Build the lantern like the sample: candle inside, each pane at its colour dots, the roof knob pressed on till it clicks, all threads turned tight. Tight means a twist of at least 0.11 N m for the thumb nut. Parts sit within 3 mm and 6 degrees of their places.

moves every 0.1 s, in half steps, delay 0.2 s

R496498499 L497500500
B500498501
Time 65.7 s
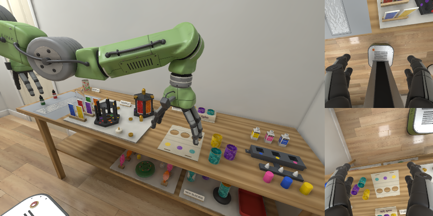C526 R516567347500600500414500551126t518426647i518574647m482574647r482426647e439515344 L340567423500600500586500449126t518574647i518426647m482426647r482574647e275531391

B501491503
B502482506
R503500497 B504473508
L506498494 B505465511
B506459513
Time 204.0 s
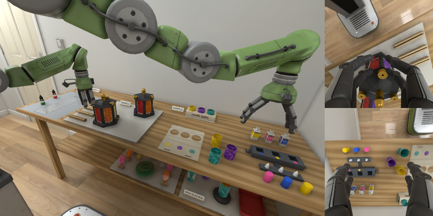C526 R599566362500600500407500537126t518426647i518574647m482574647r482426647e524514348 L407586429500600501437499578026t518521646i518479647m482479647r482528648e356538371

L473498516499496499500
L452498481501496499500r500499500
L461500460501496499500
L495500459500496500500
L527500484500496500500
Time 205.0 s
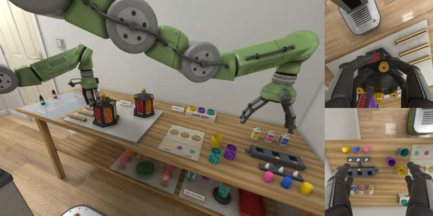C526 R599567363500600500407500537126t518426647i518574647m482574647r482426647e524514349 L410587432500600500432500573026t518521646i518479647m482479647r482526648e360539376

L484498493
Lr500497499
hold
Lr500496499
hold
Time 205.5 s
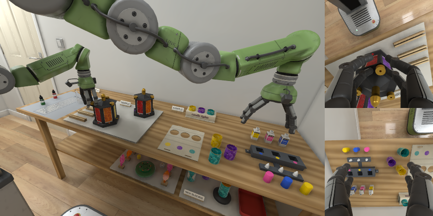C526 R599567362500600500407500538126t518426647i518574647m482574647r482426647e524514348 L407587432500600501432500573026t518521646i518479647m482479647r482522647e358539374

L497498509
L493496524500498500500r500496499
L483494517500496500500r500498500
L464496485500496500500r500501500
L470500462500496500500r500502501
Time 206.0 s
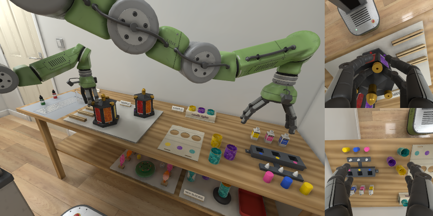C526 R599567363500600500407500537126t518426647i518574647m482574647r482426647e524514348 L407587434500600500432500573026t518521646i518479647m482479647r482519646e359539375

Re501500501 L495500459m500506499e481496476
L524498481500498500500e504496504
L540500519500496500500r500501500e529500533
L529500539500496500500
L501500540r500495498
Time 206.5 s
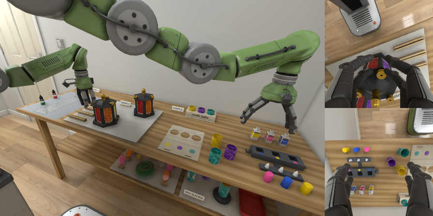C526 R599567362500600500407500538126t518426647i518574647m482574647r482426647e524514348 L405586429500600500429500571026t518521646i518479647m482479647r482521647e356538371

L472498515500496500500m500499500r500497499
L454498475501496499500
L465498455501496499500
L496500458m500505499
L525500485500498500500
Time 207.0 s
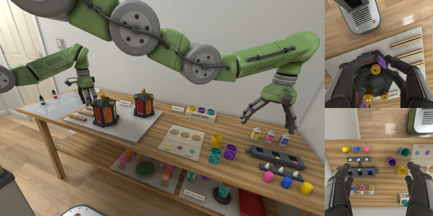C526 R600567363500600500407500537126t518426647i518574647m482574647r482426647e524514348 L404586432500600500427500568026t518521646i518479647m482474648r482521646e357538373

L541500523500496500500
L529500542
L496500538499498499500
L469500512500496500500
L456498474
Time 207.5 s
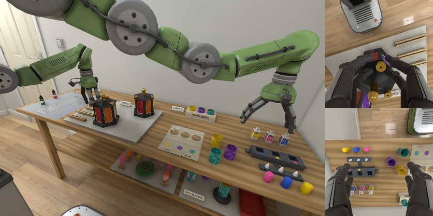C526 R599567363500600500407500537126t518426647i518574647m482574647r482426647e524514349 L409586434500600500425500566026t518521646i518479647m482479647r482522647e360539376

L468498455501496499500
L499500458500496500500
L525500485m500504499
L540500525499496501500m500501500
L525500543
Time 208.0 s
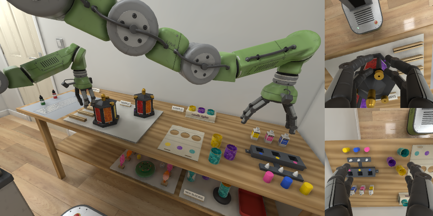C526 R599567362500600500407500538126t518426647i518574647m482574647r482426647e524515348 L405586428500600501422500563026t518521646i518479647m482479647r482521646e355539370

L496498538500498497500
L469498509501496499500
L454498472
L471500455500496500500
L501500459500496500500m500505498e486498483
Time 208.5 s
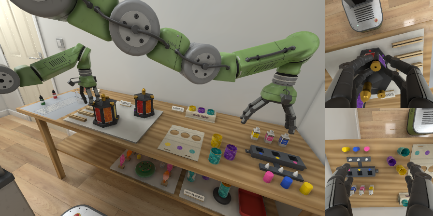C526 R600567363500600500407500537126t518426647i518574647m482574647r482426647e524514348 L406586434500600500420500560026t518521646i518479647m482477648r482521646e359540375

L527500487e509496511
L539500526500498500500e532498536
L523500545500496500500e532498539
L494498538499496499500m500499500
L468500508
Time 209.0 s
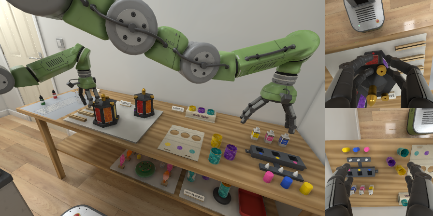C526 R599567362500600500407500537126t518426647i518574647m482574647r482426647e524514349 L408586430500600501419500558026t518521646i518479647m482480646r482525647e358539374

L457498470501496499500
L474498452m500500501
L504500459501496501500
L527500490m500504500
L536500529499498501500
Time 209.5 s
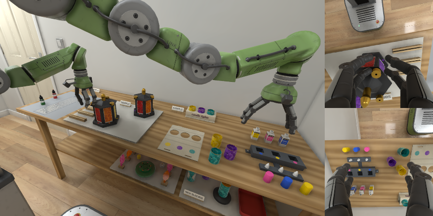C526 R599567362500600500407500537126t518426647i518574647m482574647r482426647e524514348 L404586429501600501417500555026t518521646i518479647m482477647r482521646e355539371

L521500545499496499500
L492500537
L468500508500496500500
L457500470
L477498452501496499500
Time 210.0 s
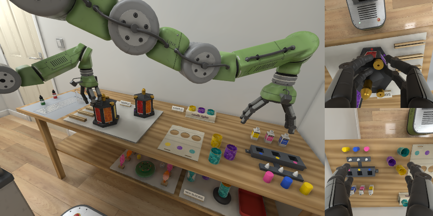C526 R600567363500600500407500537126t518426647i518574647m482574647r482426647e524514349 L408586435500600500415500553026t518521646i518479647m482479647r482521646e360540376

L506500459500496500500m500505498
L528500491
L534500531500498500500
L518500545500496500500
L489500537500496500500m500499500
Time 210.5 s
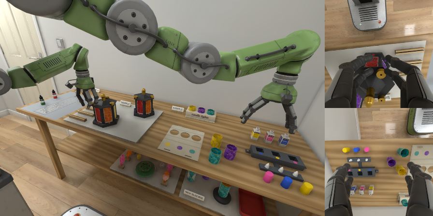C526 R599567362500600500407500537126t518426647i518574647m482574647r482426647e524514348 L408586429500600500413500550026t518521646i518479647m482480646r482524647e357540372

L466498506500496500500
L458500468m500500501
L477500452501498499500
L506502459500496500500m500505499e487498485
L530500492500496500500m500505499e513496515
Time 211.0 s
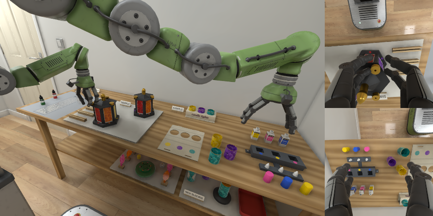C526 R600567363500600500407500537126t518426647i518574647m482574647r482426647e524514348 L405586431500600500412500547026t518521646i518479647m482474648r482521646e357540373

L535500533500496500500m500502500
L520500536500480500500
L497498509499452499500
L487500487499430499500m500499500r500496499
L493500487500424500500
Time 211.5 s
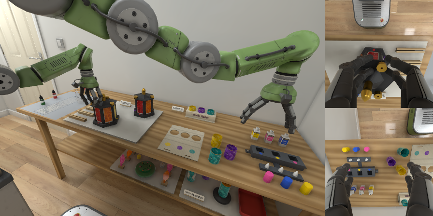C526 R599567363500600500407500537126t518426647i518574647m482574647r482426647e524514349 L410586433500600500406500535026t518521646i518479647m482480647r482523647e360540376

L503498494500430500500t500495500i500505500m500505500r500495500
L506500500500438500500
L504500501500456500500t500495500i500506500m500506500r500496500
L501500501t500495500i500506500m500501499r500500501
Lt500499499i500503499m500504498r500497499
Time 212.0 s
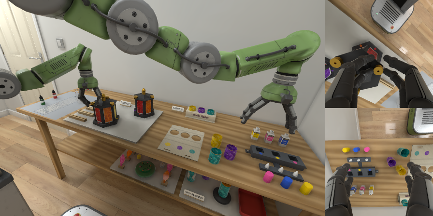C526 R599567362500600500407500538126t518426647i518574647m482574647r482426647e524514348 L410586431500600500404500472018t518517646i518483647m482481647r482518647e360544376

Lt500495498i500509496m500512496r500488496
Lt500489495i500517491m500521491r500479491
Lt500485493i500521488m500528487r500473487
Li500515492
Lt500498499i500504499m500518493r500484494
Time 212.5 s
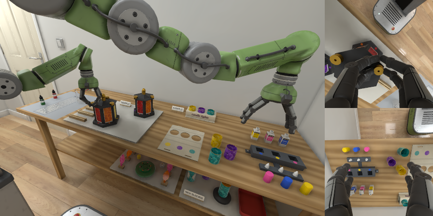C526 R599567363500600500407500537126t518426647i518574647m482574647r482426647e524514348 L410586431500600500405500468000t518508644i518496642m482483647r482517646e360545376

Lt500506502i500493503m500507498r500494498
Lt500507502i500492503m500505498r500495498
Lr500495498
Lt500495498i500506497m500516494r500485494
Lt500487494i500517491m500525488r500475489
Lt500486494i500519491m500528487r500473488
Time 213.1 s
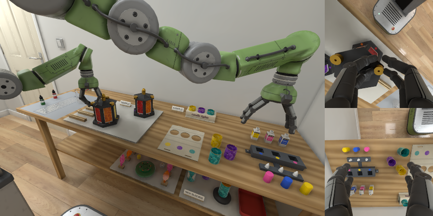C526 R599567363500600500407500537126t518426647i518574647m482574647r482426647e524514348 L410586431500600500405500468008t518514645i518490644m482482647r482518646e360545376

L496498499501504499500t500493497i500510496m500524489r500477490
L490500496501538499500t500501500i500499501m500514495r500487495
L483500495500576500500t500507503i500491504m500505499r500496499
Re501500501 L480500498500596500500t500506502e490474490
L480502500500600500500t500502501i500496501m500510497r500493498
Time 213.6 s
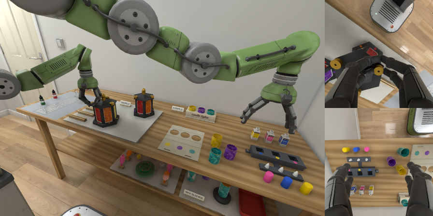C526 R599567363500600500407500537126t518426647i518574647m482574647r482426647e524514348 L410587431501600500402501480000t518509643i518496642m482483646r482517646e359545375

L483502503501602501500t500492497i500510495m500520492r500483493
L483500506501600501500t500485493i500520489m500529486r500474487
L485500507500600500500t500488494i500517491m500528487r500474488
L487500510500602500500t500494497i500509496m500525489r500478490
L489500512501602501500t500501501i500499501m500515495r500487496e504492507
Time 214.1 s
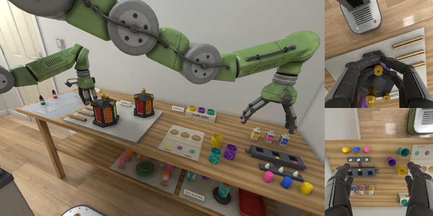C526 R599567363500600500407500537126t518426647i518574647m482574647r482426647e524514348 L406587432500600500426500567000t518508643i518496641m482483647r482516646e357539373

L492500511501598501500t500507502i500491504m500506498r500496499e506500508
L493500510500582500500t500507502e506500508
L497500509500562500500m500506498e506502508
L499498504500526500500t500503501i500495501m500504499r500496499
L500498497500494500500t500506501i500491501m500499499r500501499
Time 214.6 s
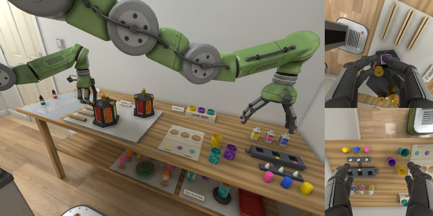C526 R599567363500600500407500537126t518426647i518574647m482574647r482426647e524514348 L404587435500600500506500600007t518513645i518490644m482482647r482518647e358537374

L501498496500486500500t500509501i500488502m500494500r500505500
Lm500494500r500506500
Lm500495500
Li500498500m500498500r500502500
L496496499
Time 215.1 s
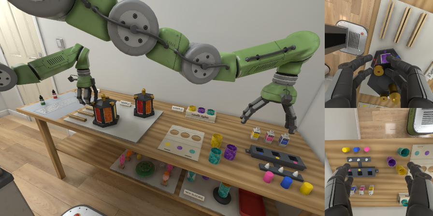C526 R600567363500600500407500537126t518426647i518574647m482574647r482426647e524514348 L405586436500600500513500599031t518524646i518477647m482477647r482523647e358537375

L494482500
L494466503501502499500t500502500i500497500m500498500r500502500
L489460517500512500500t500508500i500492500m500492500r500508500e510492515
L481462537500524500500t500513500i500487500m500487500r500513500e516496529
L471470564500538500500i500489500m500489500r500511500e521490542
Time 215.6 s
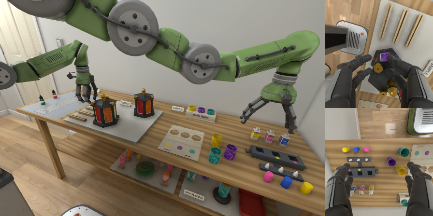C526 R599567363500600500407500537126t518426647i518574647m482574647r482426647e524515348 L404583436501600500513500599033t518525646i518475647m482475647r482525647e358536375

L460476584500546500500r500507500e521486556
L459482586501546501500e518486559
L463486578501542501500
L473490557503530500500
L479494536503520500500
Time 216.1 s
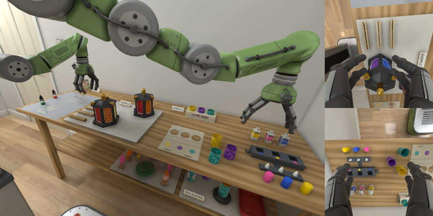C526 R599567363500600500407500537126t518426647i518574647m482574647r482426647e524515348 L396575456500600500549500587059t518537646i518463647m482463647r482537647e363533387

L489498514
L494498503501504499500
hold
hold
hold
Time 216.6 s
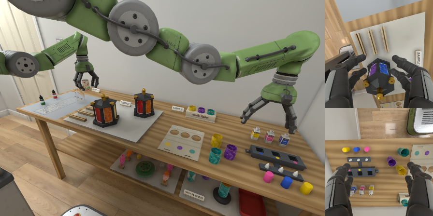C526 R599567362500600500407500537126t518426647i518574647m482574647r482426647e524515348 L392574463501600500560500580059t518537646i518462647m482463647r482538647e364530393

hold
hold
hold
hold
hold
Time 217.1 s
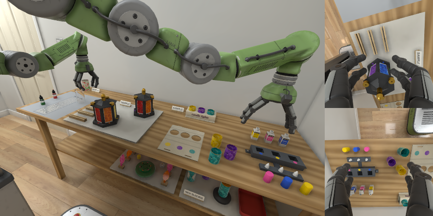C526 R599567363500600500407500537126t518426647i518574647m482574647r482426647e524515348 L392574463501600500561499580059t518537646i518462647m482463647r482538647e364530393

hold
hold
hold
hold
hold
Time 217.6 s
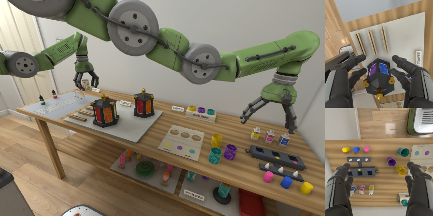C526 R599567363500600500407500537126t518426647i518574647m482574647r482426647e524515348 L392574463501600500561499580059t518537646i518462647m482463647r482538647e364530393

done
